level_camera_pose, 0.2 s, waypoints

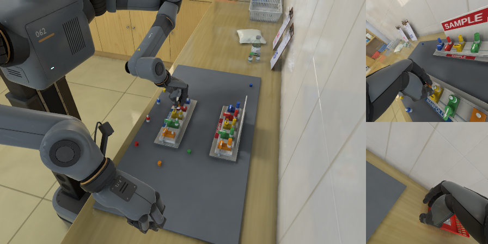R -83 504 248, 1 100 0, 93 -1 -37, 28, tips 17 24 123, 25 68 125, 6 69 124, -13 40 67. L -17 640 782, 0 100 -1, -74 -1 -68, 7, tips 17 -34 124, 24 -57 125, 6 -58 125, -13 -42 57. Base. Camera 755, 0 69 72, 100 0 0
R479626312501600500593499463028t500500500i500500500m500500500r500500500 L496660445500600499426499432007t500500500i500500500m500500500r500500500 B500500500

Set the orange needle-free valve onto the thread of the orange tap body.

L493660432500600498431499427000t501490497i500506498m500506498r500501501
